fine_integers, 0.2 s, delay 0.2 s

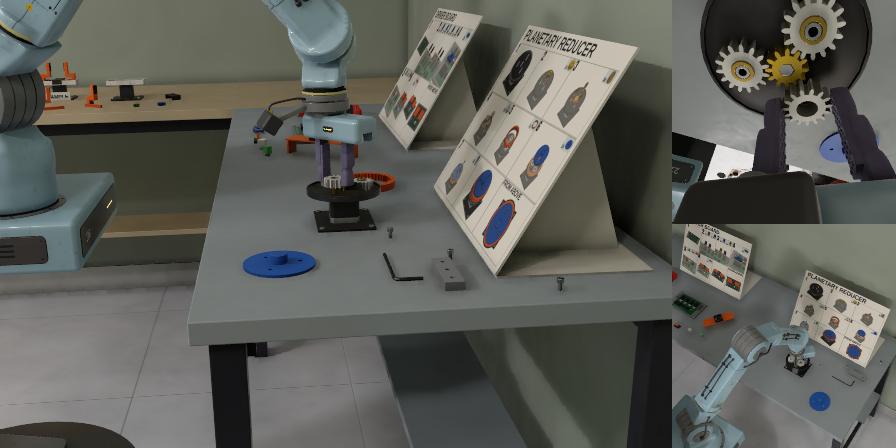R 549 -132 77, 1 0 -100, 68 -74 1, 32. Camera 469 -1267 349, 8 95 -29, 100 -9 -2
54873,-13237,7678,29227,11382,122,3215

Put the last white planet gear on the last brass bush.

54868,-13243,6772,29228,11386,117,0
